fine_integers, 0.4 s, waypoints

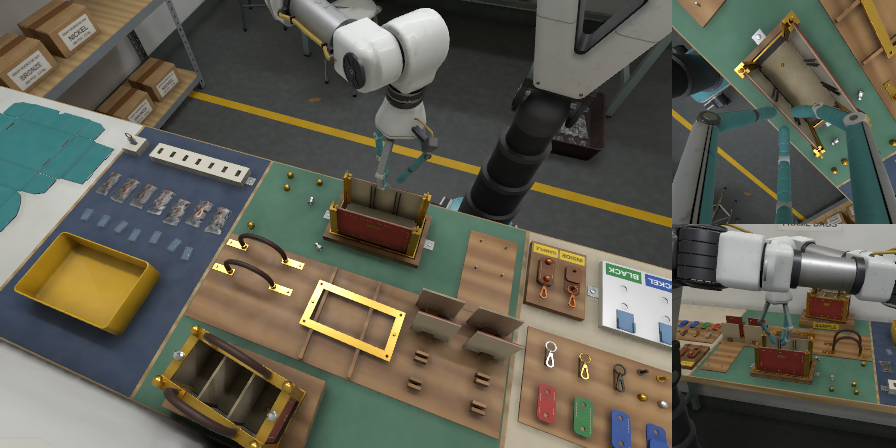R 321 -230 143, 2 0 -100, 46 -89 1, 22, tips 0 -18 200, 15 9 199, -15 9 199. Base. Camera 773 -84 740, -44 -28 -86, -49 87 -4
32111,-23030,14335,30458,7375,311,2203,0,-1754,19970,1549,859,19931,-1457,876,19918,0,0,0

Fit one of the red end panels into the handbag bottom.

37090,-18330,16401,31332,-1753,151,2475,0,-1848,19969,1648,957,19932,-1647,971,19918,-5,10,0
